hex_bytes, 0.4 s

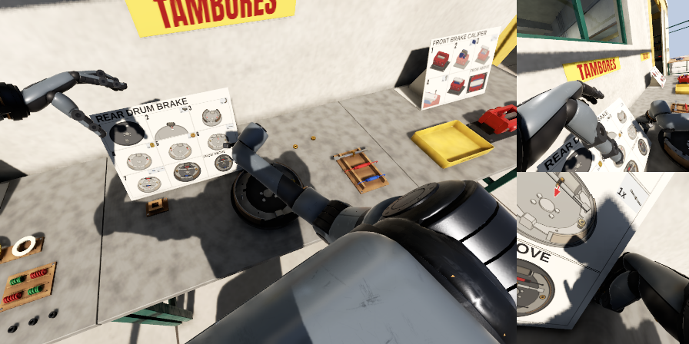R -33 664 586, 1 100 0, -4 0 100, 6, tips 17 35 123, 25 59 124, 6 56 124, -13 40 63. L -338 314 410, 59 78 22, -26 44 -86, 96, tips 17 13 122, 29 -106 123, 6 -107 125, -18 -107 121. Camera 682, 0 81 59, 100 0 0

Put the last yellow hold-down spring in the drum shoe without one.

8037AC64F800800800FFF8008008008008008008007F47F97FF8017D0800800800800800800000800800800800800800800800800800800800
